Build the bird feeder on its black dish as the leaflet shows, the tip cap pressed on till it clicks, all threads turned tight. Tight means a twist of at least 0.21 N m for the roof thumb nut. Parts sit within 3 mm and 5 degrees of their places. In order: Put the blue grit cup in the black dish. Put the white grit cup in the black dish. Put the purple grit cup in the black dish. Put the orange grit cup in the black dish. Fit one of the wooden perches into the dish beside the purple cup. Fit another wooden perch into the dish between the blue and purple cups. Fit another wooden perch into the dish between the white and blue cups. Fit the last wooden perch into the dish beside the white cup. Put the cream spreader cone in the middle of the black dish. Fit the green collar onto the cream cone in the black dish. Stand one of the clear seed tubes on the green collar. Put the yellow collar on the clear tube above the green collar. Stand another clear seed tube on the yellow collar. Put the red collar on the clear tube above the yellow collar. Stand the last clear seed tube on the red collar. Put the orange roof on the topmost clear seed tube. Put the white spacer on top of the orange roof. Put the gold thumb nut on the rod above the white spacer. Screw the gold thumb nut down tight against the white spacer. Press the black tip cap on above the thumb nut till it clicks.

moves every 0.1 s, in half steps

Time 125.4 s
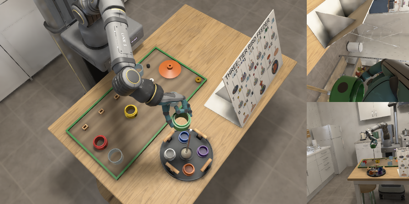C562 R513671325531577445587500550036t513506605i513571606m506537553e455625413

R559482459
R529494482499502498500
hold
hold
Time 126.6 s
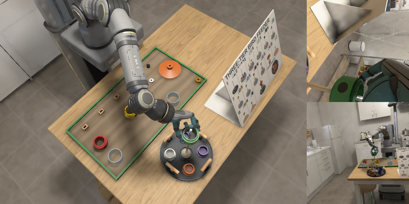C562 R519694322532577444587500550036t513506605i513571606m506537553e459637405

R497624499
R498624501
R497624499
R500624500
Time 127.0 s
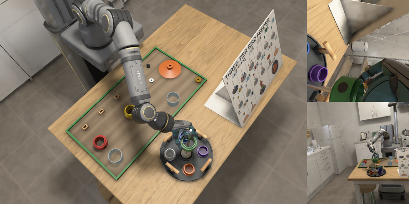C562 R519714322532577444587500550036t513506605i513571606m506537553e461644402

R500624500t501508500i499493500m500501499
R500624500
R498620501
R498594501
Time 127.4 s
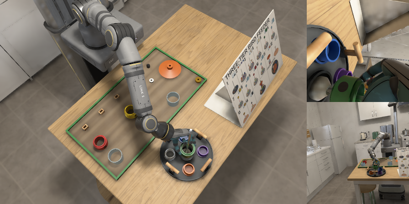C562 R519734322532577445587500550036t513506605i512572606m506538553e461656398

R498566501
R500538500
R498524501
R500516500
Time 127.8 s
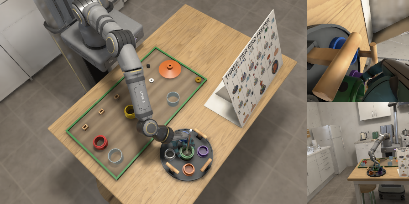C562 R519741322532577444587500550036t513506605i512572606m506538553e461662396

R500510500
R500506500
hold
Rt499508500i501492500
